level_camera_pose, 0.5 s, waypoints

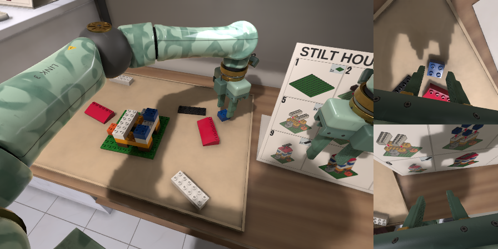R 281 309 195, 0 100 -1, 97 0 -24, 43. L 123 391 420, 1 100 0, 41 -1 -91, 43. Base. Head 27 48. Camera 440, 0 74 67, 100 0 0
R570577299500600499597500476043 L531598355501600500541499409043 B500500500 E500500

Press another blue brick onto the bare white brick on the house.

L531603355500600500541499409003
